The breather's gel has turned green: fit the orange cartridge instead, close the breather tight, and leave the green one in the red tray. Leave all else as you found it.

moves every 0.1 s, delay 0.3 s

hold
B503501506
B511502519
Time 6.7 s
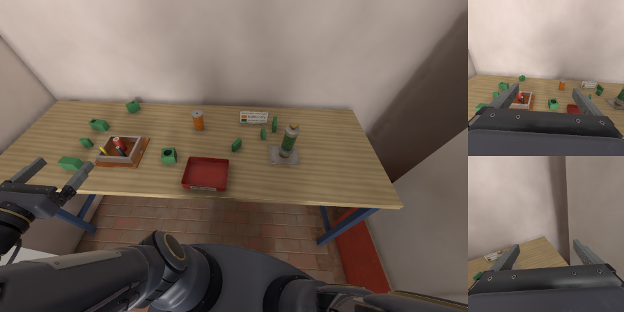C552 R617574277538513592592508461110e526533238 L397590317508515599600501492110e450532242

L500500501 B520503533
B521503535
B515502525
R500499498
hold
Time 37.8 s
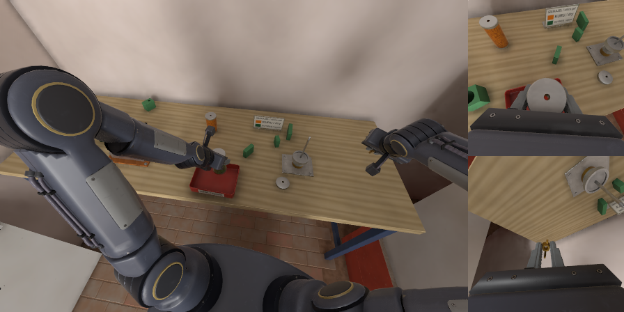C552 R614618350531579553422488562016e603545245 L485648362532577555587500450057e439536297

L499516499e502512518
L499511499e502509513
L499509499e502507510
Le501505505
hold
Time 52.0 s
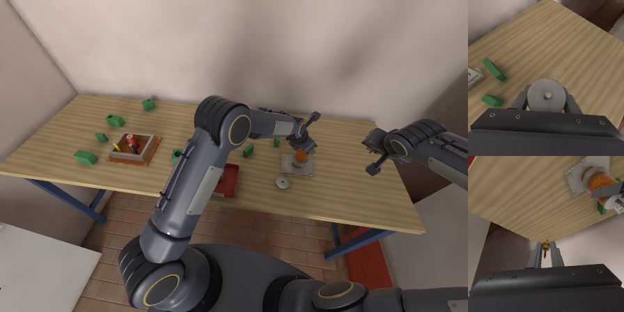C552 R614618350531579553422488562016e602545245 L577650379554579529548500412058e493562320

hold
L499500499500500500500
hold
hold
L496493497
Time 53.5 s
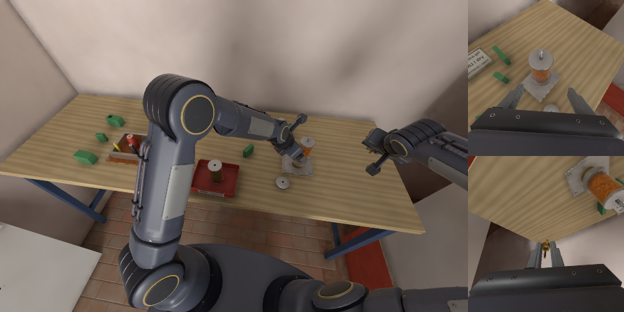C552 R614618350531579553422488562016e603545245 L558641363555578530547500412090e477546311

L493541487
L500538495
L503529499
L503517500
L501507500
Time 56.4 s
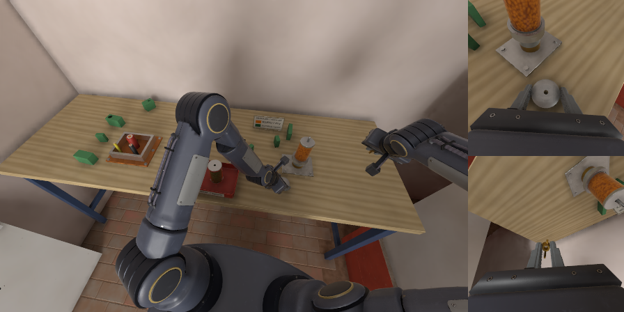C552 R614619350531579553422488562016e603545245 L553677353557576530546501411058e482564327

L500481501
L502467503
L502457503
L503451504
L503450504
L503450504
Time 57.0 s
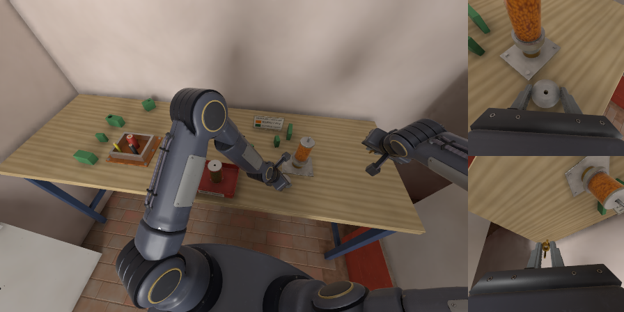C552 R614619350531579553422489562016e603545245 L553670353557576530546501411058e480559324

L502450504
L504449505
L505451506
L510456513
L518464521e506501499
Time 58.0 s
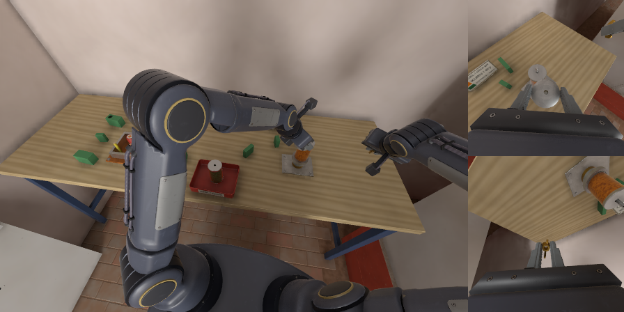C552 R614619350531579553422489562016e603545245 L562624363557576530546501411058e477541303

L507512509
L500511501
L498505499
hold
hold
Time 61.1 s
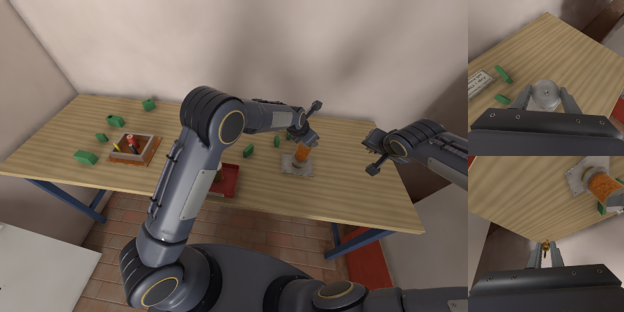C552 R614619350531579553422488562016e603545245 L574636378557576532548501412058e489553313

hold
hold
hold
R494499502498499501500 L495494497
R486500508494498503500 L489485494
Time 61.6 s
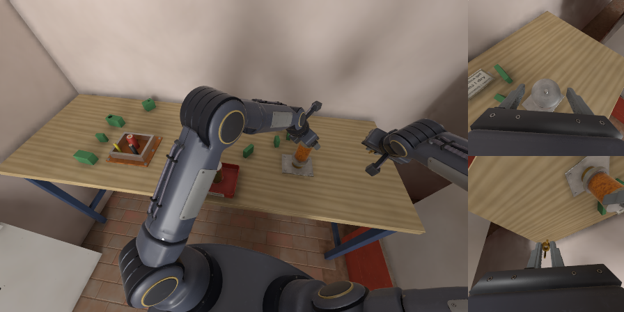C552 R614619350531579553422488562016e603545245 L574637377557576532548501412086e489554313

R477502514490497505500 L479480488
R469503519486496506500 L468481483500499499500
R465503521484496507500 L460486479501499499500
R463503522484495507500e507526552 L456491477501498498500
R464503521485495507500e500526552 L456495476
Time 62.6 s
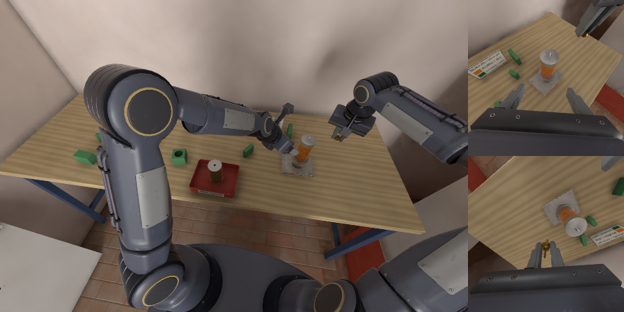C552 R589621366509598519416497554016e608561277 L545627362559573535551500414086e464538302

R477516515494499502500 L484498490
R487517508 L493499495
R496512503
R499506500
hold
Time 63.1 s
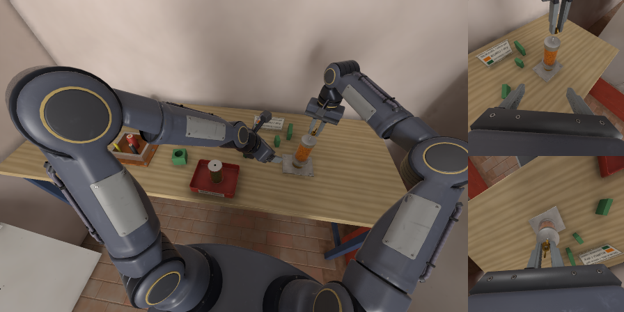C552 R574626376500600500413500550016e596573301 L531626354559572537553500415086e449534294

hold
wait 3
R500499500 L501499499
hold
hold
hold
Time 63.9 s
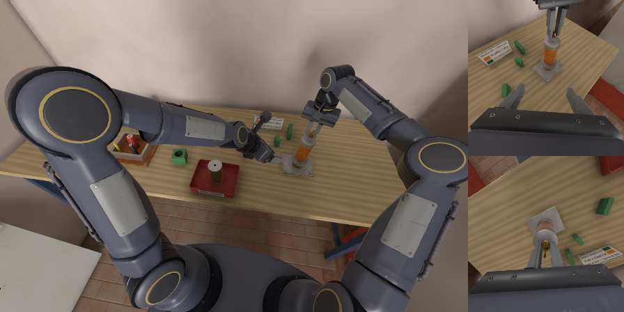C552 R573630377500600500414500550016e596574302 L531626354559572537553500415086e449534294

R500500498
R500501498
R500502499
R500503499
R500504499
R499504499
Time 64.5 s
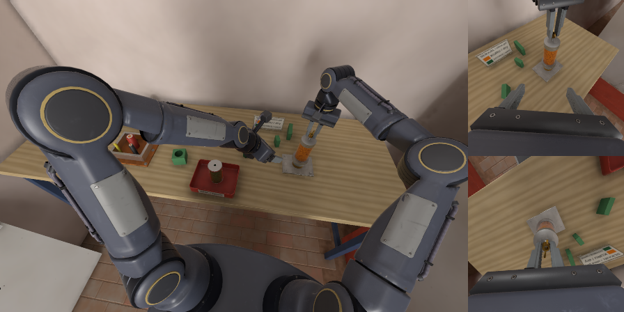C552 R573630377500600500414500550016e596574302 L531626354559572536553500415086e449534294

R500505499
R500507499
hold
R500499499500500500500
hold
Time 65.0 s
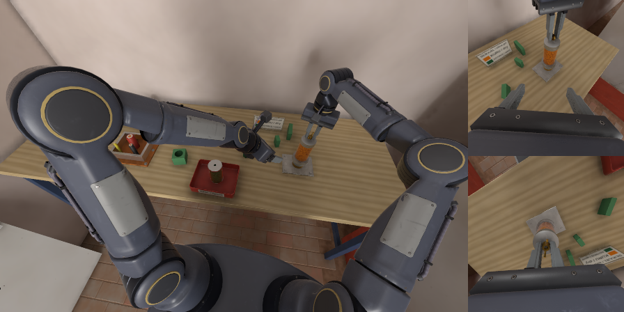C552 R573632377500600499413500550016e596575302 L531626354559572536553500415086e449534295

hold
hold
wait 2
R500499500501522500500
R500499500500544500500
R500499500500554500500e495495500
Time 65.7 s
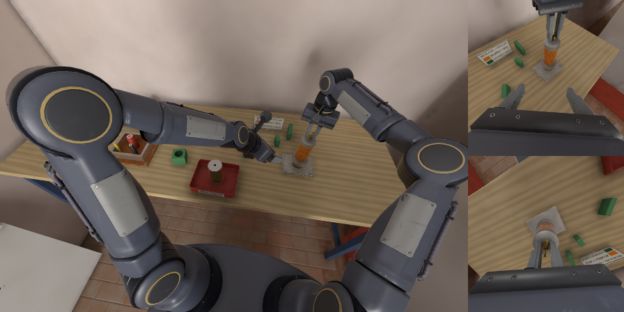C552 R573632377500600499413500550016e596575302 L531626354559572536553500415086e449534294

R500499499500554499500
R500499499500555499500
R500499499500551499500e496495500
R500499499500531499500
R500499499500512500500
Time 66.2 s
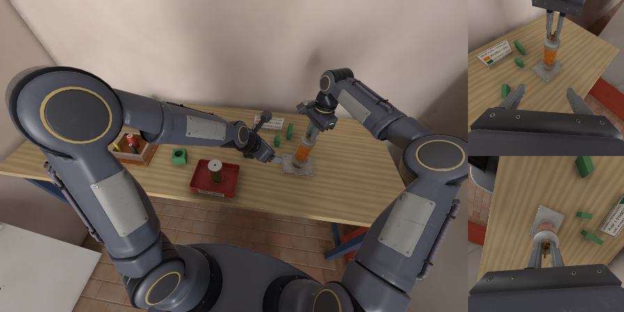C552 R573632377500600499477501597016e595572301 L531626354559572536553500415086e449534294

hold
hold
R500499500500500500532
R500498501
R501498504
R499499506501499499500
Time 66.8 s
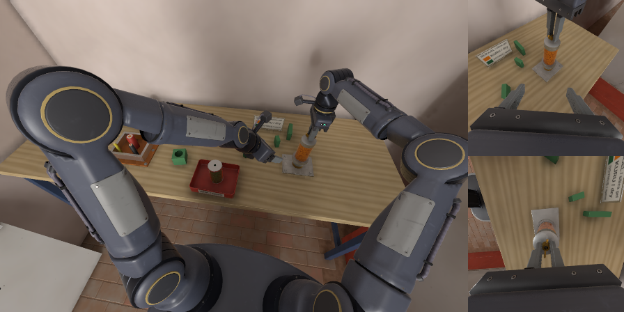C552 R573632377499600499515501599016e594571301 L531626354559572536553500415086e449534295

R489499510501493499500
R481499514500486500500
R486500519500483500500
R496500523501483500500
R508500516500483500500
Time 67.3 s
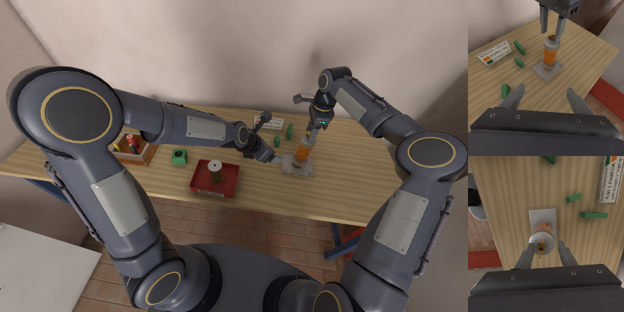C552 R572632380500600500511500599048e591572304 L531626354559572537553500415086e449534295

R516500507500483500500
R519499495501483500500
R517499486501483500500
R505499480500483500500
R492499476500482500500e518492485
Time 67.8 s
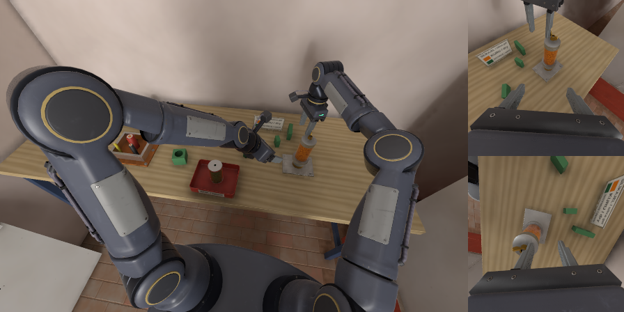C552 R571632388500600499480501598048e584579311 L531626354559572536553500415086e450534294

R481499478500483500500
R473499484499483500500
R472499497499483501500
R476500509500483501500
R487500518501483501500
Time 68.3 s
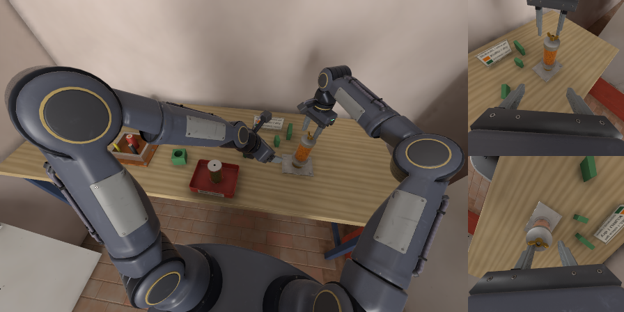C552 R573632381500600501453500588047e592574304 L531626354559572536553500415086e449534294

R501500519500483500500
R514500515501483500500
R518500507501482500500
R518499493501483500500
R513499480501483500500
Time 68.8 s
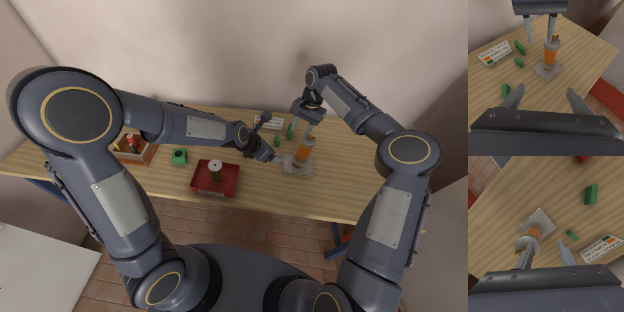C552 R564632384500600499426501567048e586577309 L532626355559572537553500415086e450534295

R505499473500483500500e525492481
R493499471499483500500
R483499477500483500500
R476499486500483500500
R478500501499483500500
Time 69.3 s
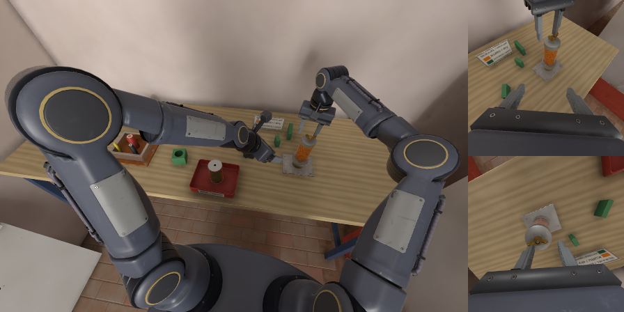C552 R571632380500600500408500540048e594576304 L531626354559572536553500415086e449534294

R483500513499483501500
R492500520501483501500
R503500524502482501500
R514500511501482500500
R522499498501482500500
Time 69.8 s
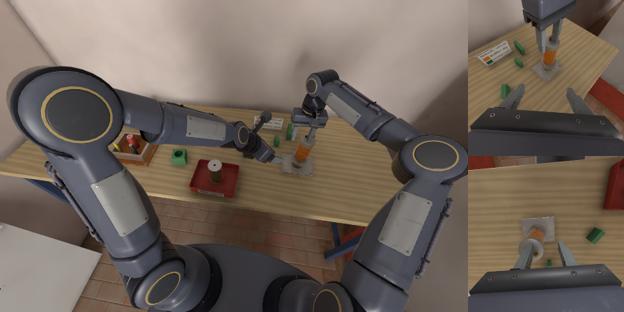C552 R563632375501600498401501513049e593575305 L531626355559572537553500415086e449534295

R521498486501483500500e520500487
R515499476500483499500e523497482
R505500471500483499500
R496499472500483500500
R487499482500483500500
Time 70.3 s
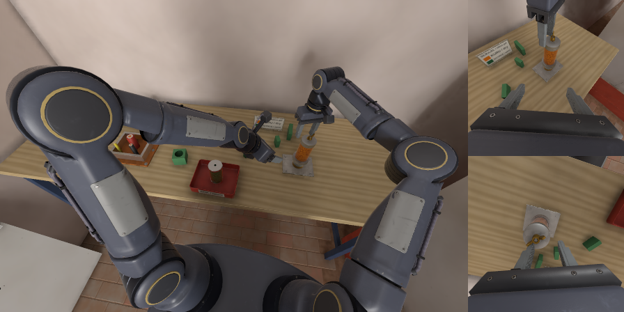C552 R569633379499600500403499478047e595578305 L531626354559572536553500415086e449534294

R479499494500483500500
R478499505499483501500
R481499515500482502500
R493500523501481501500
R510501518501482500500
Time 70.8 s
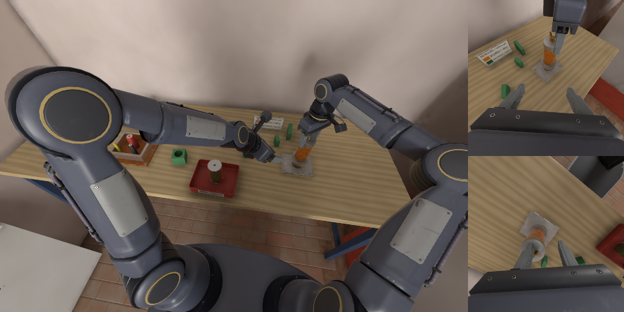C552 R567633369501600500414501449049e600574298 L531626354559572537553500415086e449534295

R520499506501483500500e506509501
R525499494501483500500
R525499484500483500500
R521500481500485500500
R512499492500490500500
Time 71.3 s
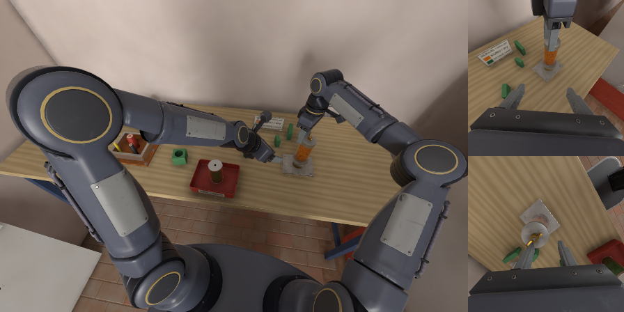C552 R567633376500600500435499424047e597579304 L531626354559572536553500415086e450534294

R503499506
R494500515
R491502515
R494501509
R498500502
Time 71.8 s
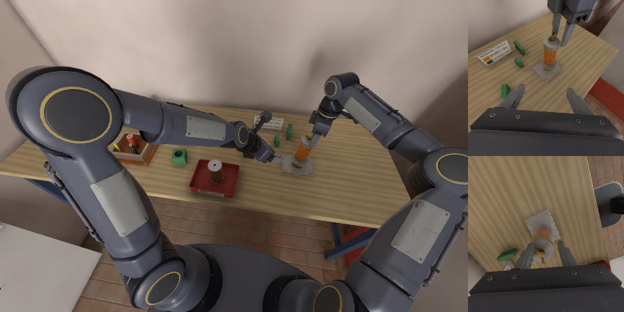C552 R575633373499600500453500412048e603579299 L531626354559572537553500415086e449534295

hold
hold
R500499499500500500460
R499499499500500500460
R499499499500500500460
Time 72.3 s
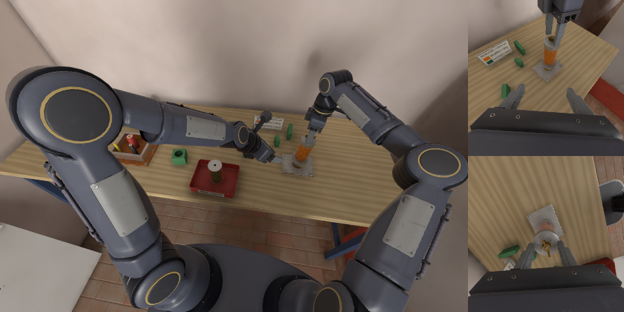C552 R573633377500600499453499412048e599580303 L531626354559572537553500415086e449534294

R499499499500500500460
R500499499500500500470
hold
R500499500501503499500
R500499500501517499500
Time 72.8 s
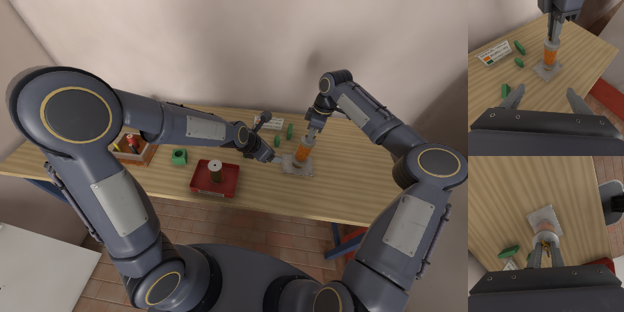C552 R573633377499600499453499412017e599580303 L531626354559572537553500415086e449534294

R500499500500533500500e499499500
R500499500500541500500
R500499500500542500500
R500499500501541499500e498497500
R500499500501542499500
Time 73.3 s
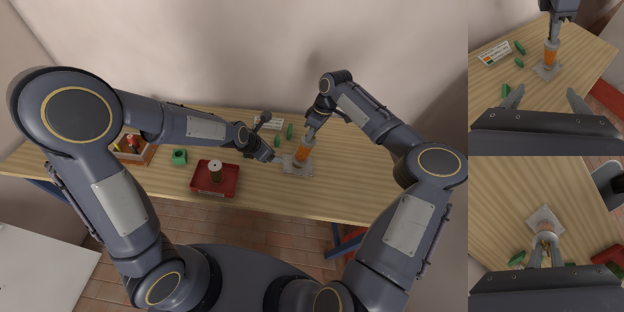C552 R573634377499600499427499431016e599580303 L531626354559572537553500415086e449534295

R500499500500543499500
R500499500500542500500
R500499500501542500500e498497500
R500499500501543499500
R500499500500543499500
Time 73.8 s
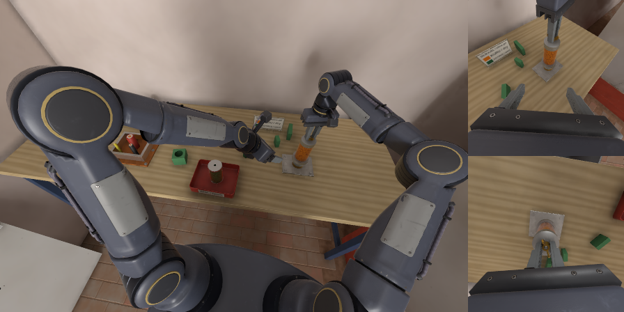C552 R573634377500600499400500500016e597577303 L531626354559572536553500415086e449534295

R500499500500543500500
R500499500501543500500e498497500
R500499500501542499500
R500499500500542499500
R500500500500541500500
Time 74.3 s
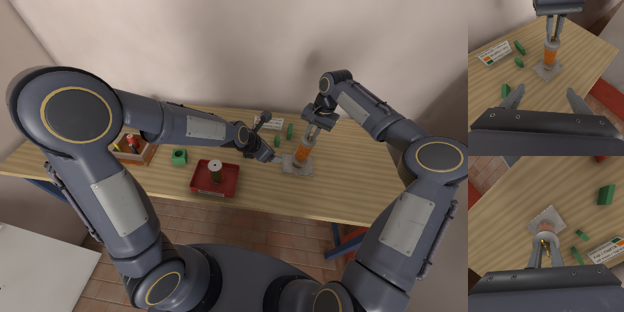C552 R573633377499600499429500570016e596574302 L531626354559572537553500415086e449534295

R499500500501532500500
R500499499500497500500
hold
hold
hold
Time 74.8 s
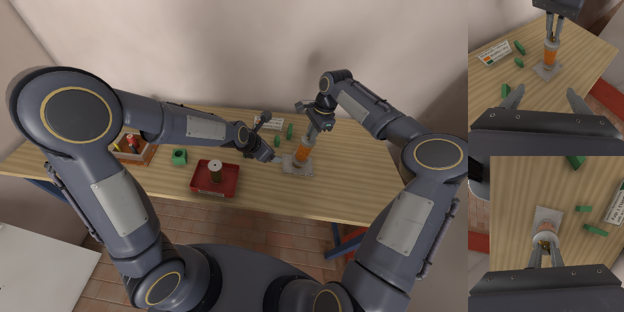C552 R573633377500600499482501598016e594572302 L531626355559572537553500415086e449534295

hold
R499500499500517500500
R499500499500532499500e498499501
R499500499500525499500
R500500499501512500500
hold
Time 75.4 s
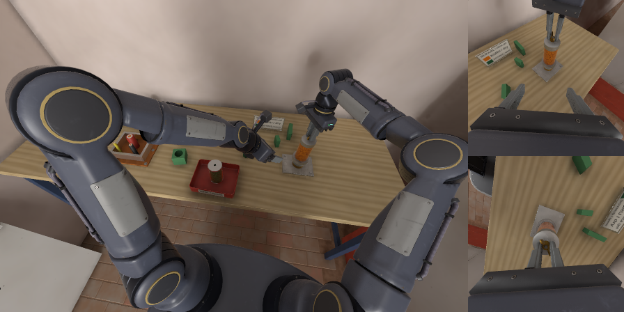C552 R573633377500600499479501598015e593571302 L531626354559572537553500415086e449534294

hold
R500500499500503499540
R500500499500503499540
R500500499500503500540
R500500499500503500540
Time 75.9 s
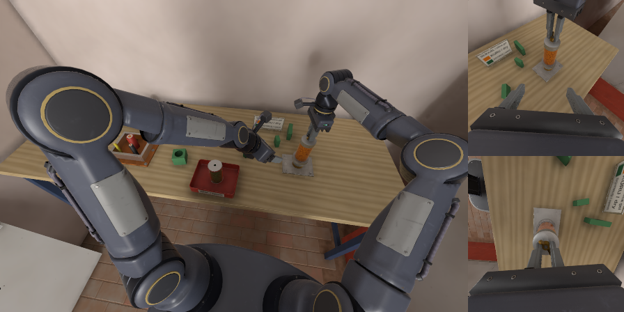C552 R573633377500600499499501600016e594571301 L531626354559572536553500415086e449534295

R500500499500502500540
R499499499501501500539
hold
hold
R500497499
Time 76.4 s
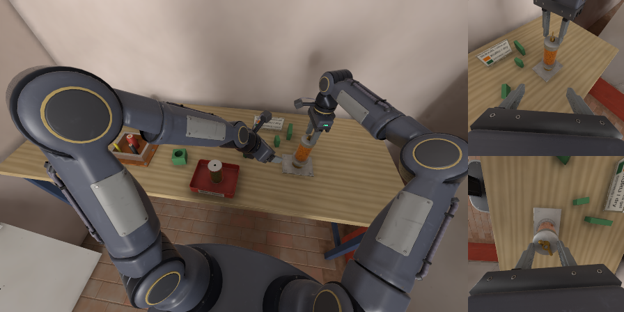C552 R573633377500600499501501600053e593571302 L531626354559572536553500415086e449534294

R499488499
R500478498
R508470494504500499500
R517468488509500498500
R525471483512500498500
